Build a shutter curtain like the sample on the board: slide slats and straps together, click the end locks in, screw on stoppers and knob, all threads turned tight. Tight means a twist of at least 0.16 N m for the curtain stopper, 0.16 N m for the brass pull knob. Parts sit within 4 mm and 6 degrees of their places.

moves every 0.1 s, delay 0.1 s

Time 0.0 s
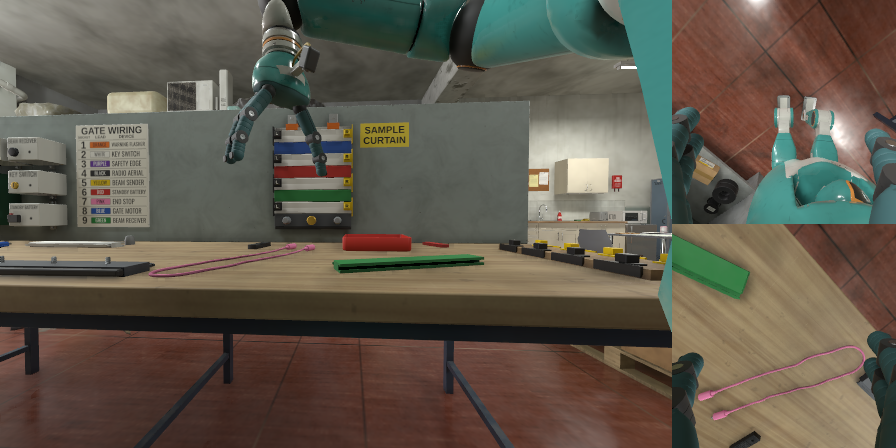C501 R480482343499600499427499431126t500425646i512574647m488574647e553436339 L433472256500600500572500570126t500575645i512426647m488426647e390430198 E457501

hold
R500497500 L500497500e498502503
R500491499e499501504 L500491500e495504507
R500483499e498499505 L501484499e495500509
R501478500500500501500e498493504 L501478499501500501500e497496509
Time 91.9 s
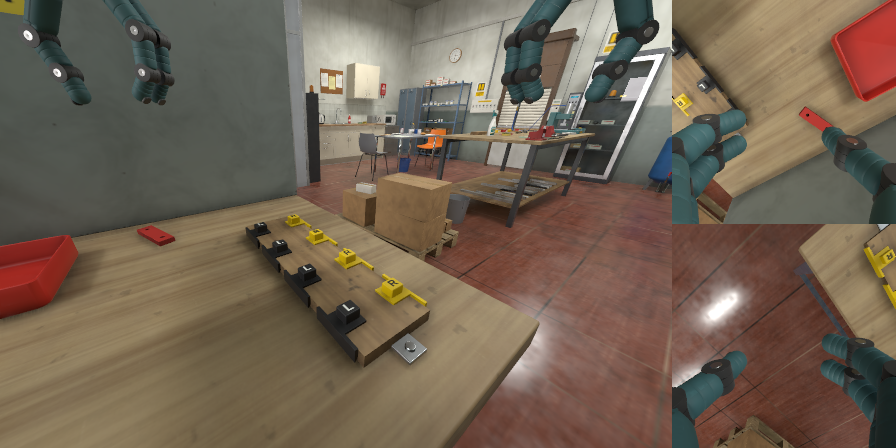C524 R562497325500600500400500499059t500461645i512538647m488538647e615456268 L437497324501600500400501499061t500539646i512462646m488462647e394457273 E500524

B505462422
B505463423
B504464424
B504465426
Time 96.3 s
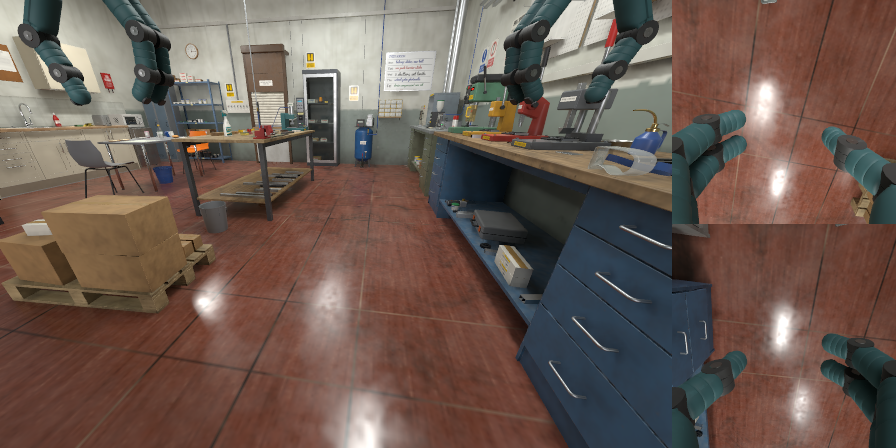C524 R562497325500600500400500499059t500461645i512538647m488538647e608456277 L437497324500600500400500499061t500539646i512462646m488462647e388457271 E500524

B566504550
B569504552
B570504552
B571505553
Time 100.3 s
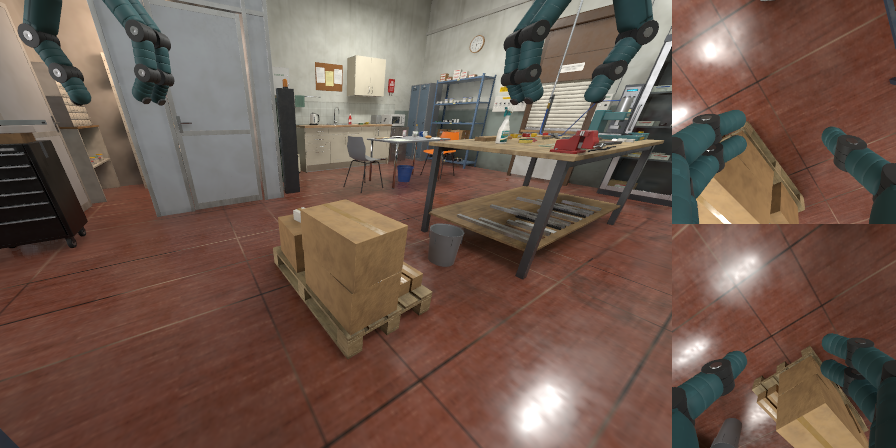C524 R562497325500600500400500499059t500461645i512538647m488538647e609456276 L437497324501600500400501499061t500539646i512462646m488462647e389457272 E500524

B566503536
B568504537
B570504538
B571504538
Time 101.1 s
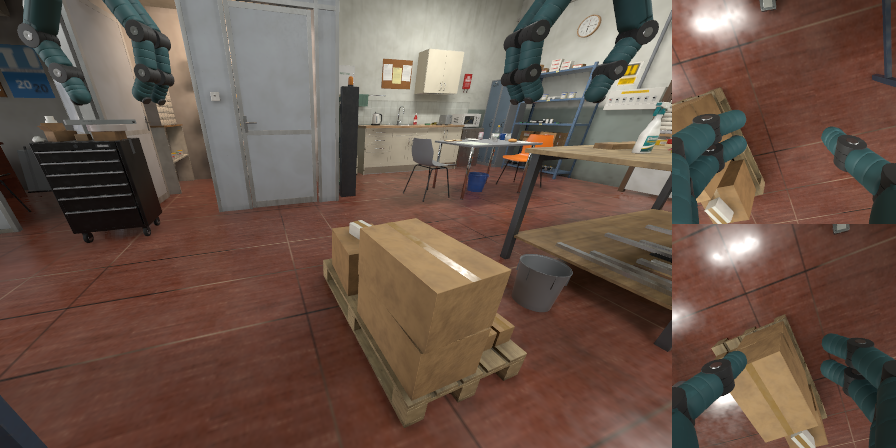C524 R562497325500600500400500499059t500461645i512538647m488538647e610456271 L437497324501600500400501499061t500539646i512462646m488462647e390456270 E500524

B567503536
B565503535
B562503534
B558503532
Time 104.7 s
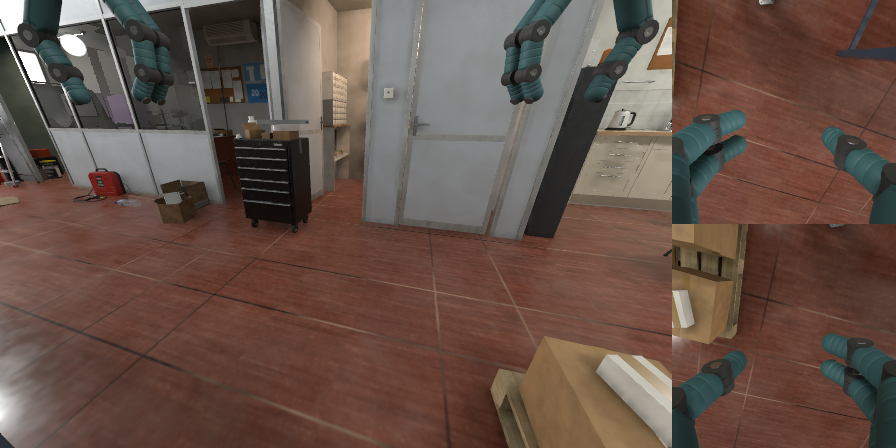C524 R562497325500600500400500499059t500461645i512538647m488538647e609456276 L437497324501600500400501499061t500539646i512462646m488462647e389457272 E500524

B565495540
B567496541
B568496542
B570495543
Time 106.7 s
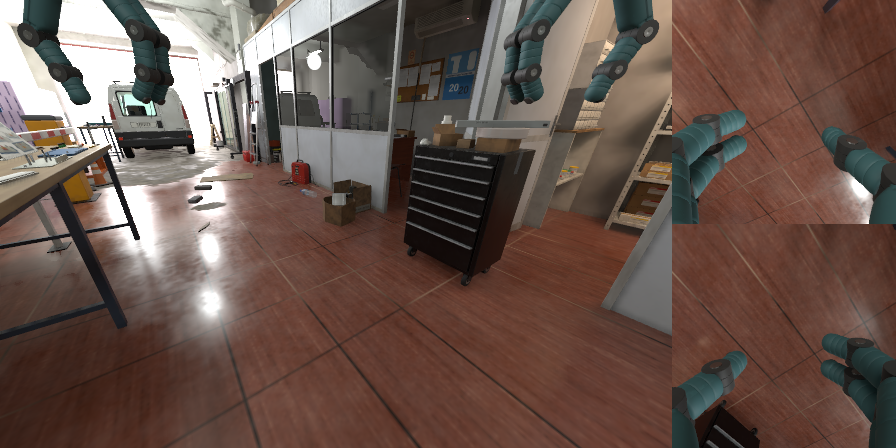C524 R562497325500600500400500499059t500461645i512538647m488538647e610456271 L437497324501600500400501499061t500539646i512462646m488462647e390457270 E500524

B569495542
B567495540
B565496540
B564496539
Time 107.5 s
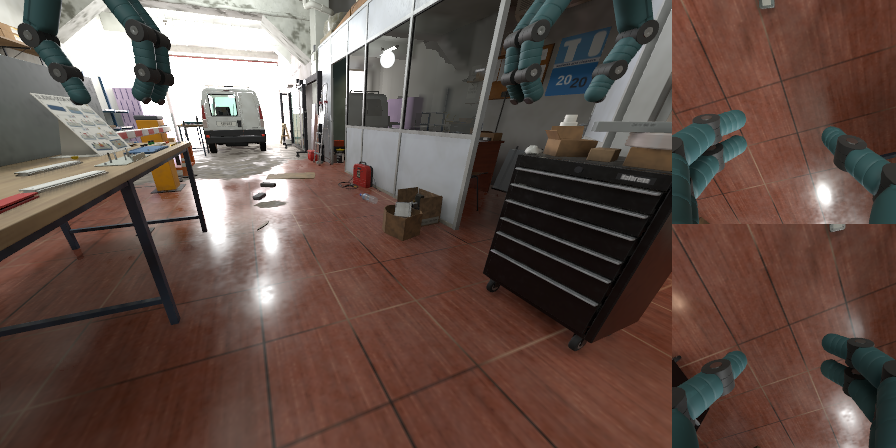C524 R562497325500600500400500499059t500461645i512538647m488538647e609456276 L437497324501600500400501499061t500539646i512462646m488462647e389456271 E500524

B553496532
B550496530
B548496529
B545497528
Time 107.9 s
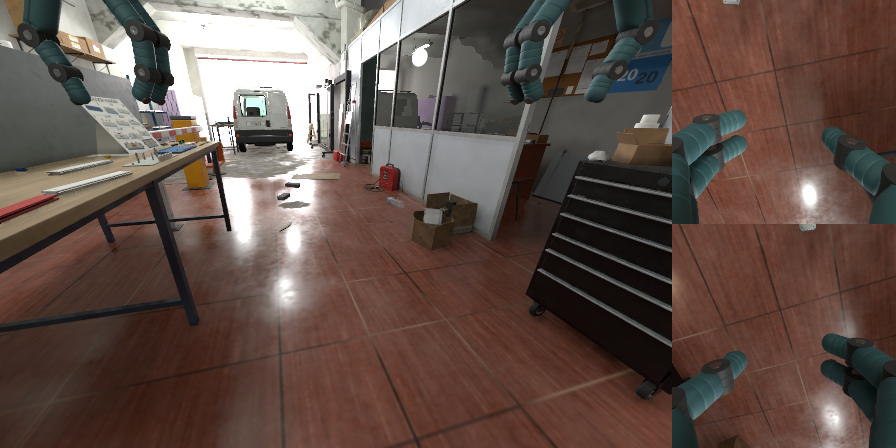C524 R562497325500600500400500499059t500461645i512538647m488538647e609456275 L437497324501600500400501499061t500539646i512462646m488462647e389456271 E500524

B542497526
B539497524
B536497522
B533497520
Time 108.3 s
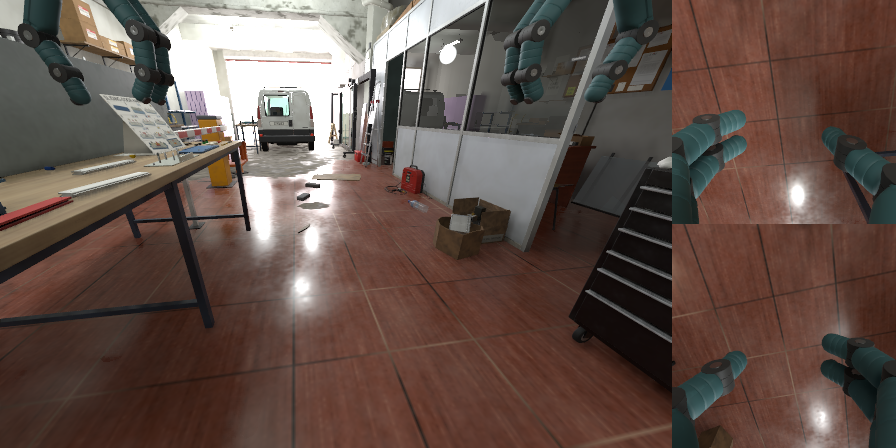C524 R562497325500600500400500499059t500461645i512538647m488538647e610456274 L437497324501600500400501499061t500539646i512462646m488462647e389456271 E500524

B530497518
B527497516
B524498514
B520498513
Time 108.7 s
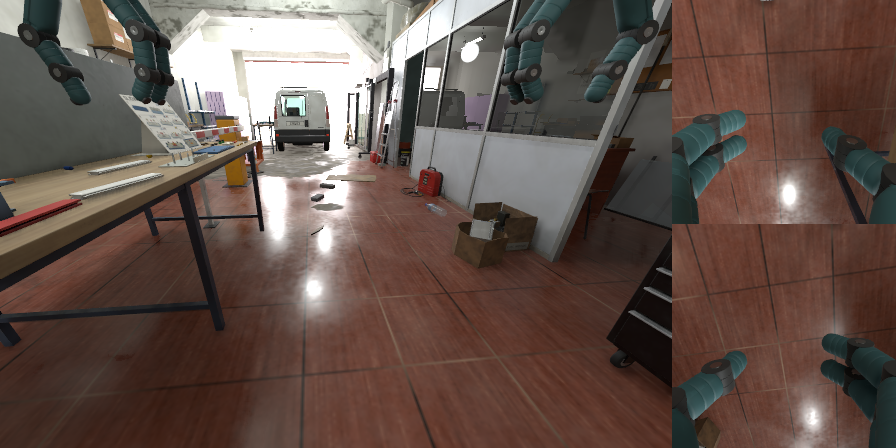C524 R562497325500600500400500499059t500461645i512538647m488538647e610456273 L437497324501600500400501499061t500539646i512462646m488462647e389456270 E500524

B517498511
B513499508
B510499506
B507499504
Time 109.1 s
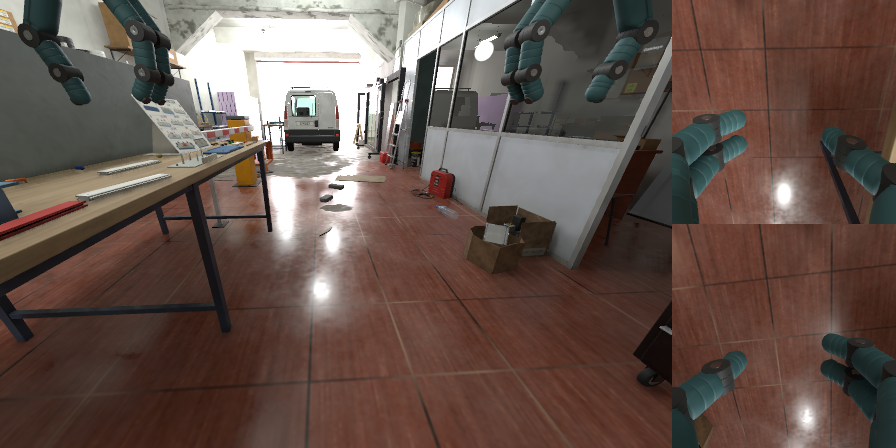C524 R562497325500600500400500499059t500461645i512538647m488538647e610456271 L437497324501600500400501499061t500539646i512462646m488462647e390456270 E500524

hold
B505500500
B516500500
B530500500
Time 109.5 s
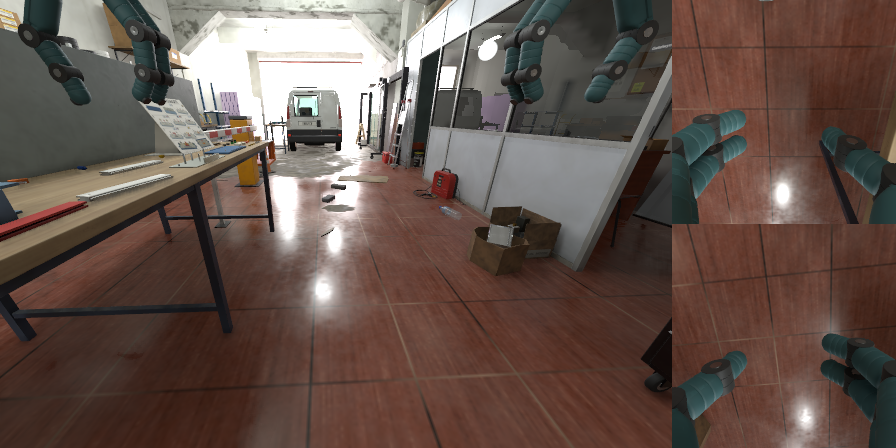C524 R562496325500600500400500499059t500461645i512538647m488538647e610456273 L437497324501600500400501499061t500539646i512462646m488462647e390457272 E500524

B543500500
B553500500
B559500500
B559500500
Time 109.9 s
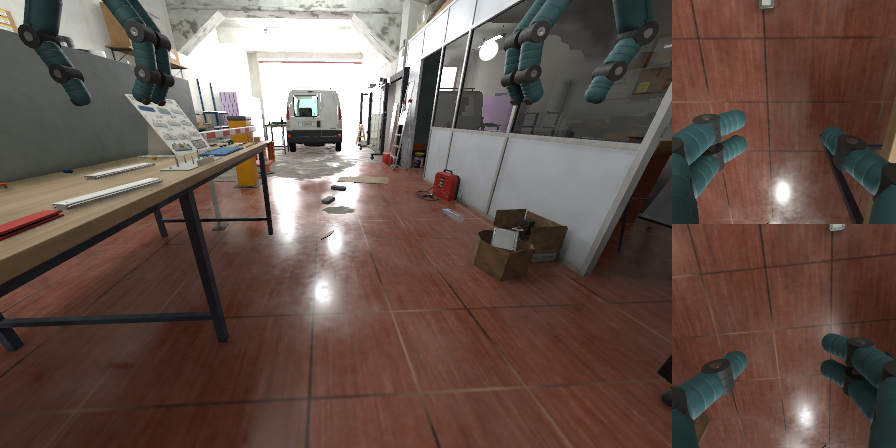C524 R562497325500600500400500499059t500461645i512538647m488538647e610456275 L437497324501600500400501499061t500539646i512462646m488462647e390456273 E500524

B556500500
B550500500
B541500500
B528500500
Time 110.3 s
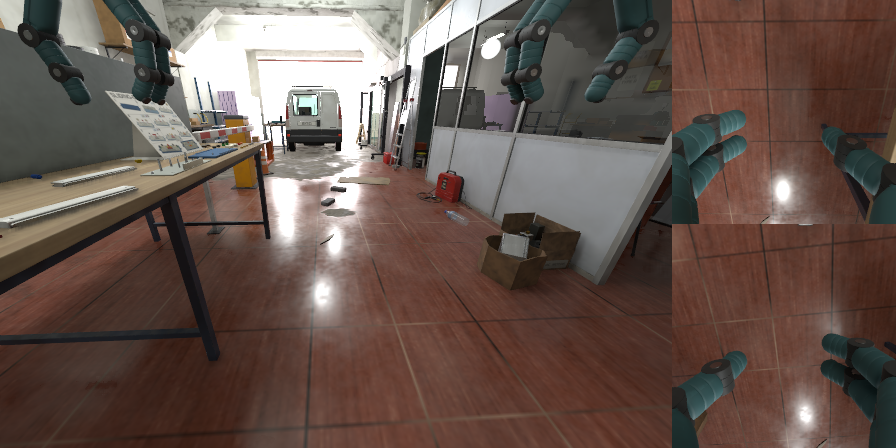C524 R562497325500600500400500499059t500461645i512538647m488538647e610455271 L437497324501600500400501499061t500539646i512462646m488462647e390456269 E500524

B514500500
B504499502
B503497507
B507494515
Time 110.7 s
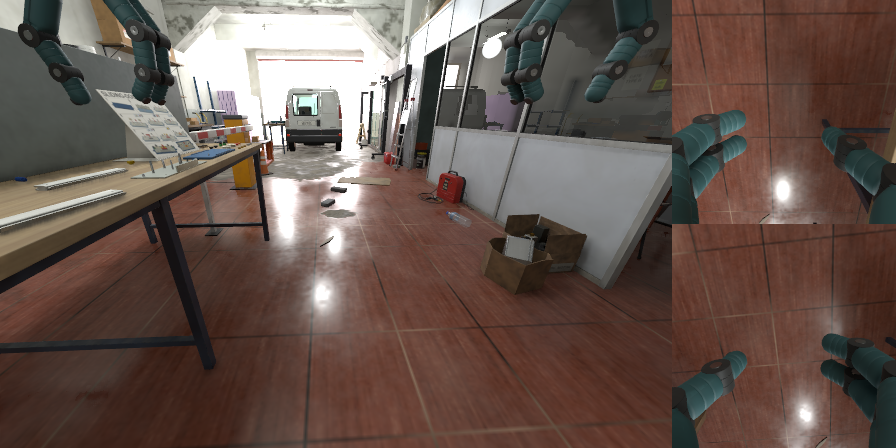C524 R562496325500600500400500499059t500461645i512538647m488538647e610456272 L437497324501600500400501499061t500539646i512462646m488462647e390456270 E500524

B513491522
B518489530
B522486537
B525483544
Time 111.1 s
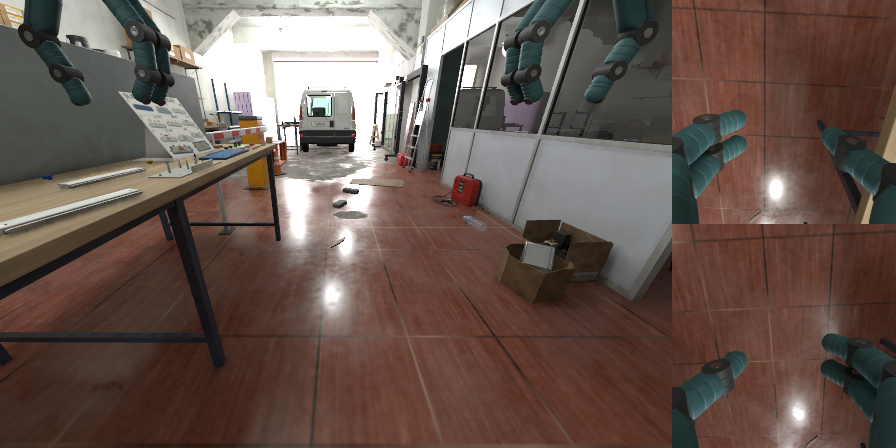C524 R562497325500600500400500499059t500461645i512538647m488538647e610456271 L437497324501600500400501499061t500539646i512462646m488462647e390457270 E500524

B529481549
B532479555
B536478561
B539476566
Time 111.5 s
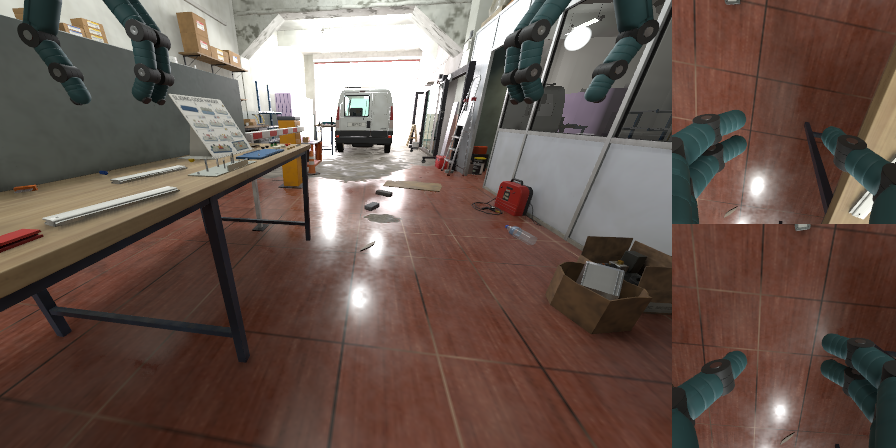C524 R562497325500600500400500499059t500461645i512538647m488538647e610456272 L437497324501600500400501499061t500539646i512462646m488462647e390457270 E500524

B541475569
B542473573
B544472577
B546472580
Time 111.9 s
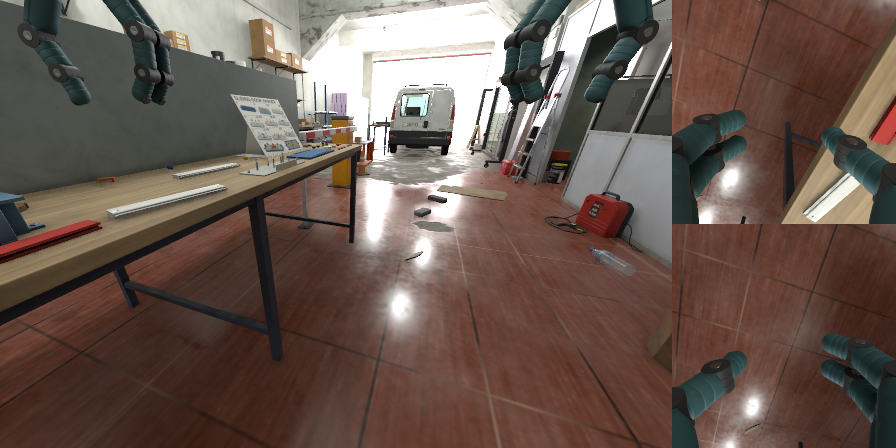C524 R562497325500600500400500499059t500461645i512538647m488538647e609456277 L437497324501600500400501499061t500539646i512462646m488462647e389457269 E500524

B548471581
B549471582
B549471583
B548471582
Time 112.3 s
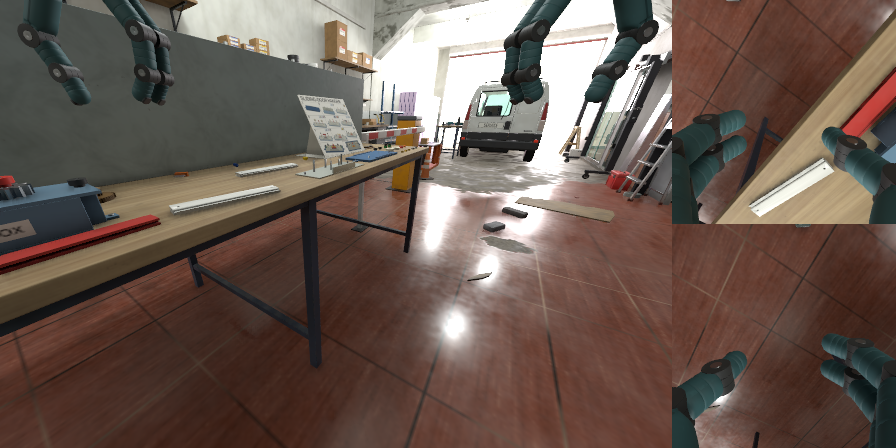C524 R562497325500600500400500499059t500461645i512538647m488538647e610456271 L437497324501600500400501499061t500539646i512462646m488462647e389457270 E500524

B547471580
B546471579
B545472577
B543473574
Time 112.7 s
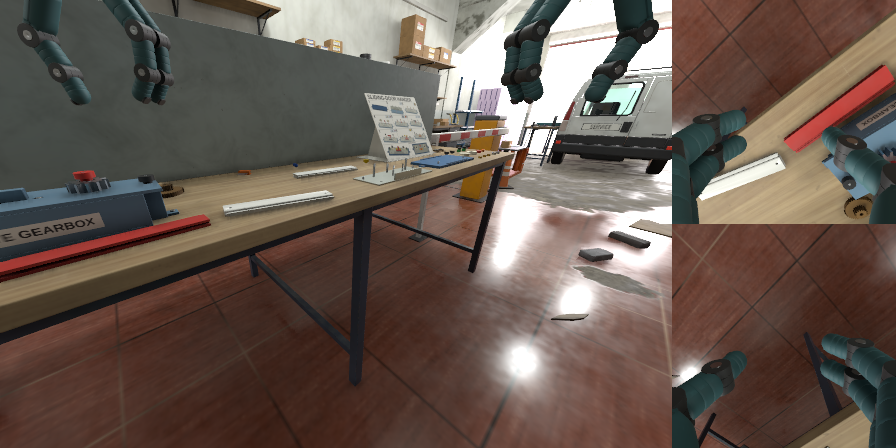C524 R562497325500600500400500499059t500461645i512538647m488538647e610456271 L437497324501600500400501499061t500539646i512462646m488462647e390457270 E500524

B541475571
B539476566
B536477562
B532479556
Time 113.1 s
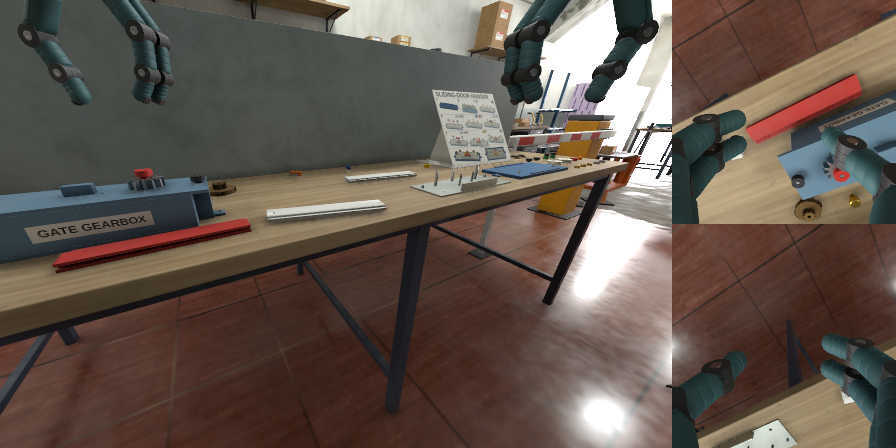C524 R562497325500600500400500499059t500461645i512538647m488538647e610456271 L437497324501600500400501499061t500539646i512462646m488462647e390456269 E500524

B529481551
B525484544
B521486537
B518488531
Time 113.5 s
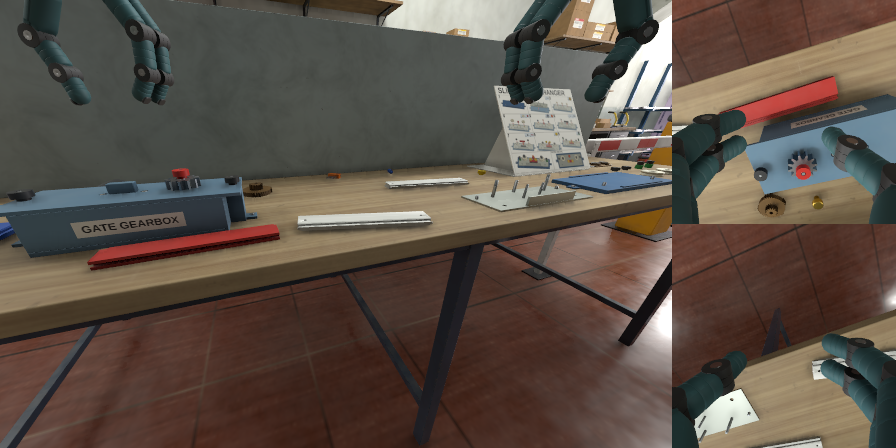C524 R562497325500600500400500499059t500461645i512538647m488538647e610456274 L437497324501600500400501499061t500539646i512462646m488462647e389456269 E500524

B513491524
B509494516
B505496509
hold
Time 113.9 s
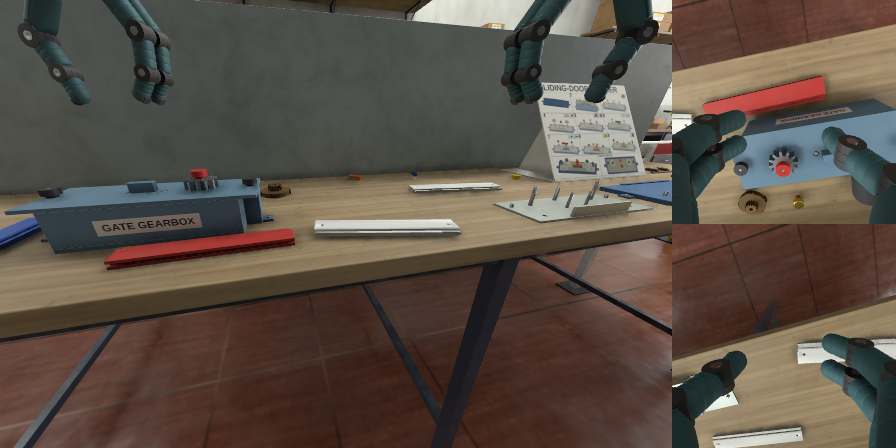C524 R562497325500600500400500499059t500461645i512538647m488538647e610456272 L437497324501600500400501499061t500539646i512462646m488462647e390456269 E500524

hold
hold
hold
hold
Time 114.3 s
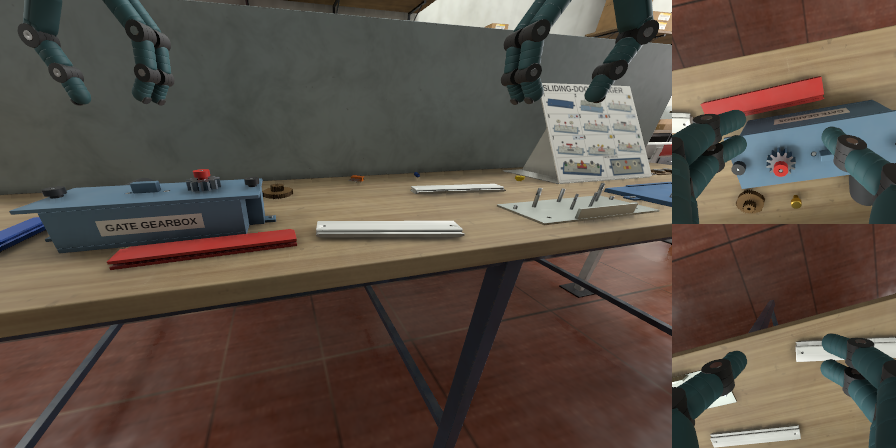C524 R562497325500600500400500499059t500461645i512538647m488538647e610456271 L437497324501600500400501499061t500539646i512462646m488462647e390457270 E500524

R502503499500489500500t500498500i500502500m500502500 L507503501500511500500t500502500i500498500m500498500
R503506497500476500500 L514506501500523500500
R505508496500464500500m500502500 L520509502500534500500
R506510496500455500500 L525511503501542500500
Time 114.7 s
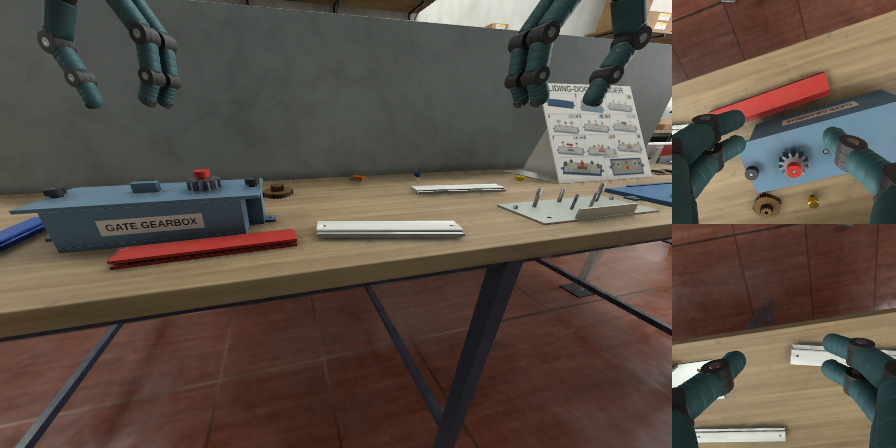C524 R563498324500600500403500475062t500460645i512539647m488539647e612457270 L441499325501600499403501523063t500541646i512461646m488461647e393458273 E500524

R506511495500451500500 L528513503501546500500
R506512495500451500500 L528513503501547500500
R506512495500450500500 L528513503500548500500
R506511495499450500500 L528512503500548500500
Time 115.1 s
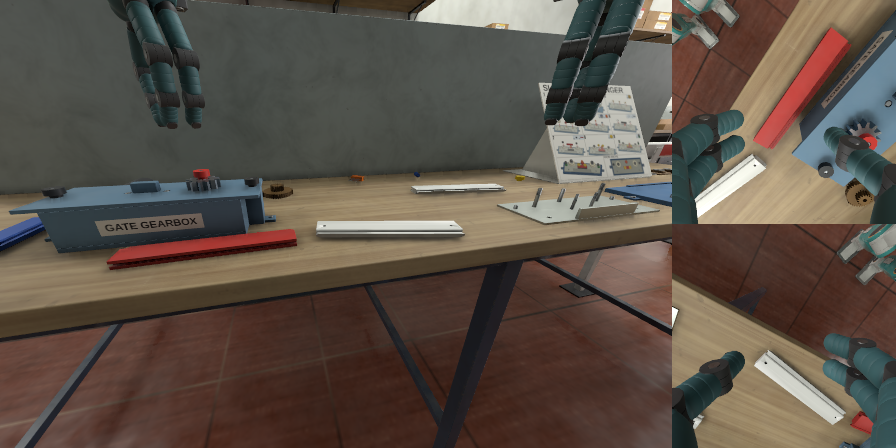C524 R566504322500600500454500411063t500459645i512540647m488539647e615461268 L455505326500600499448501585064t500541646i512460646m488460647e401462279 E500524

R506511495499450500500 L528513503501548500500
R506511495500450500500 L528513502501548499500
R506512495500450500500 L528513502501548500500
R506512495500450501500 L528513503501548500500
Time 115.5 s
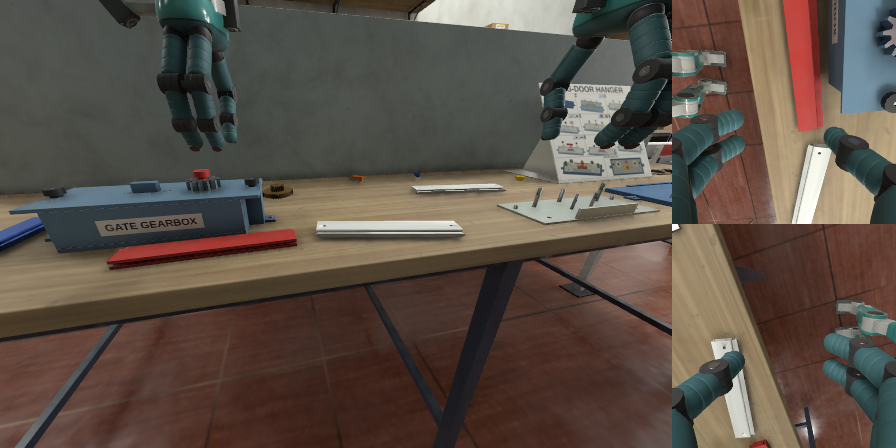C524 R569509319500600500527500404063t500459645i512540647m488539647e618464266 L467511328500600500518500598064t500541646i512460646m488460647e410466283 E500524

R506511495500450501500e507502493 L529512503500548500500
R506511495500450500500 L528512503500547500500
R506511495500450500500 L528513503501548499500
R506512495500450500500 L528513503501548499500
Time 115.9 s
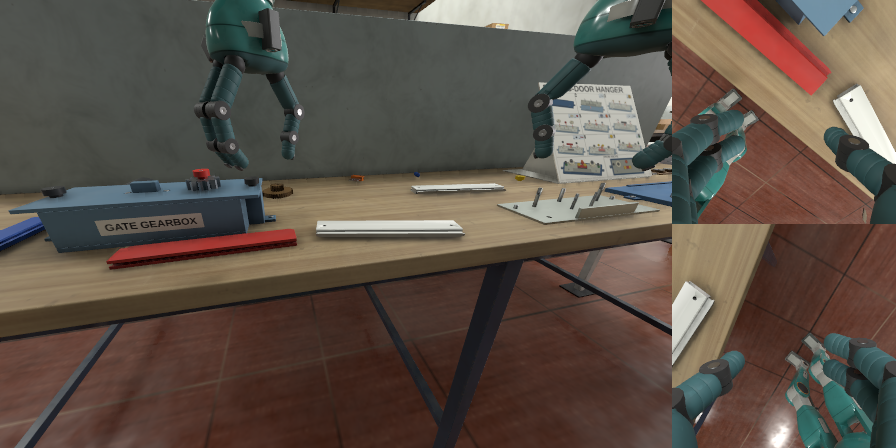C524 R571513317500600500581500441063t500459645i512540647m488539647e621465263 L478516329499600499573501568064t500541646i512460646m488460647e420469287 E500524

R506512495500450500500 L528512502501548500500
R506511495500450500500 L528512502501547499500
R506511494500450500500 L528513503500547499500
R506511494500451500500 L528513503500548500500
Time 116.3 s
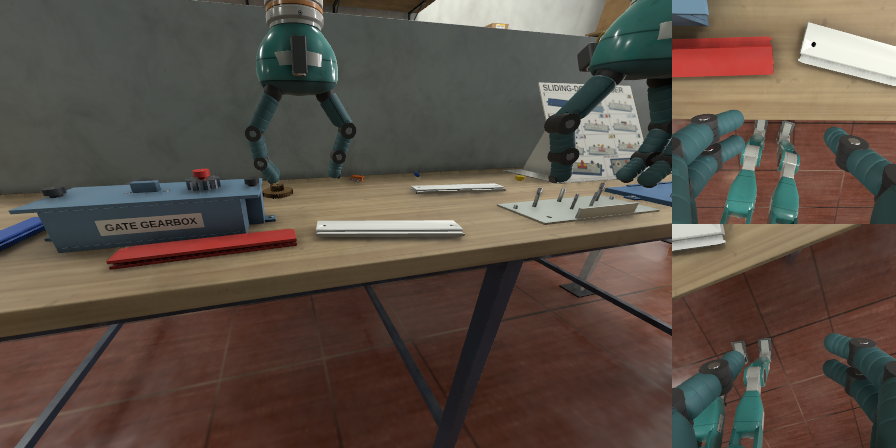C524 R574518315500600500599500513063t500459645i512540647m488539647e623468260 L491521330500600500600500503064t500541646i512460646m488460647e431471290 E500524

R506511495500451501500 L528512503501548500500
R506512495500450501500 L528513503501548499500
R506511495500451500500e505500493 L528513503501548499500
R505510496500454500500 L528512503501548499500
